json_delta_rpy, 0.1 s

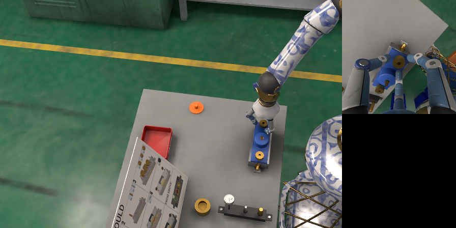R 378 -81 78, 0 0 -100, -100 1 0, 42, tips 0 -29 147, 25 15 147, -25 14 147. Base. Camera 417 793 1558, 17 -50 -85, -98 -19 -9

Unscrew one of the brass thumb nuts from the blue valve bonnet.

{"arm": {"position": {"x": 0.5, "y": 0.1, "z": 0.3}, "rotation": {"roll": -0.2, "pitch": 0.1, "yaw": -12.1}, "grip": 0.30}}
